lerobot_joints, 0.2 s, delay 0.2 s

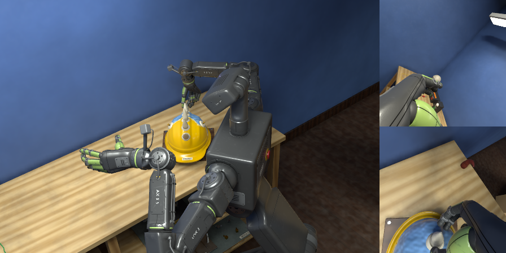R joints 81 78 -79 89 -101 95 -64, 436 -497 186, 15 45 -88, -22 -86 -47, 38, tips 15 20 125, 24 73 125, 7 73 125, -9 40 65, -21 39 59. L joints 67 83 -5 140 67 -84 134, 379 300 587, 82 -55 -16, -56 -83 -3, 96, tips 15 12 123, 21 -106 124, 4 -106 125, -13 -107 122, -28 -104 102. Torso joints 449. Base. Camera -301 1129 1422, 33 -72 -61, -93 -35 -8
{"right_j1.pos": 80.8, "right_j2.pos": 78.2, "right_j3.pos": -78.8, "right_j4.pos": 89.4, "right_j5.pos": -100.9, "right_j6.pos": 94.5, "right_j7.pos": -64.4, "right_grip.pos": 39, "right_thumb_x.pos": 15.0, "right_thumb_y.pos": 20.4, "right_thumb_z.pos": 124.7, "right_index_x.pos": 23.7, "right_index_y.pos": 72.8, "right_index_z.pos": 125.3, "right_middle_x.pos": 6.6, "right_middle_y.pos": 73.3, "right_middle_z.pos": 125.5, "right_ring_x.pos": -9.4, "right_ring_y.pos": 39.7, "right_ring_z.pos": 65.0, "right_little_x.pos": -21.0, "right_little_y.pos": 39.1, "right_little_z.pos": 58.5, "left_j1.pos": 67.5, "left_j2.pos": 83.2, "left_j3.pos": -5.5, "left_j4.pos": 139.6, "left_j5.pos": 66.7, "left_j6.pos": -83.6, "left_j7.pos": 134.1, "left_grip.pos": 100, "left_thumb_x.pos": 15.0, "left_thumb_y.pos": 12.0, "left_thumb_z.pos": 123.1, "left_index_x.pos": 21.1, "left_index_y.pos": -105.6, "left_index_z.pos": 124.2, "left_middle_x.pos": 4.0, "left_middle_y.pos": -106.2, "left_middle_z.pos": 125.3, "left_ring_x.pos": -12.6, "left_ring_y.pos": -106.9, "left_ring_z.pos": 121.5, "left_little_x.pos": -28.2, "left_little_y.pos": -104.4, "left_little_z.pos": 102.2, "t1.pos": 448.7, "forward.pos": 0.0, "left.pos": 0.0, "turn_left.pos": 0.0}

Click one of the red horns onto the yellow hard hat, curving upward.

{"right_j1.pos": 82.7, "right_j2.pos": 81.9, "right_j3.pos": -76.9, "right_j4.pos": 89.7, "right_j5.pos": -100.6, "right_j6.pos": 98.2, "right_j7.pos": -66.4, "right_grip.pos": 40, "right_thumb_x.pos": 14.9, "right_thumb_y.pos": 20.6, "right_thumb_z.pos": 124.7, "right_index_x.pos": 23.6, "right_index_y.pos": 72.8, "right_index_z.pos": 125.2, "right_middle_x.pos": 6.6, "right_middle_y.pos": 73.2, "right_middle_z.pos": 125.5, "right_ring_x.pos": -10.4, "right_ring_y.pos": 40.6, "right_ring_z.pos": 65.6, "right_little_x.pos": -20.7, "right_little_y.pos": 39.1, "right_little_z.pos": 58.7, "left_j1.pos": 67.6, "left_j2.pos": 83.2, "left_j3.pos": -5.5, "left_j4.pos": 139.6, "left_j5.pos": 66.7, "left_j6.pos": -83.7, "left_j7.pos": 134.1, "left_grip.pos": 100, "left_thumb_x.pos": 15.0, "left_thumb_y.pos": 11.9, "left_thumb_z.pos": 123.1, "left_index_x.pos": 21.1, "left_index_y.pos": -105.6, "left_index_z.pos": 124.2, "left_middle_x.pos": 4.0, "left_middle_y.pos": -106.2, "left_middle_z.pos": 125.3, "left_ring_x.pos": -12.6, "left_ring_y.pos": -106.9, "left_ring_z.pos": 121.5, "left_little_x.pos": -28.2, "left_little_y.pos": -104.4, "left_little_z.pos": 102.2, "t1.pos": 448.7, "forward.pos": 0.0, "left.pos": 0.0, "turn_left.pos": 0.0}
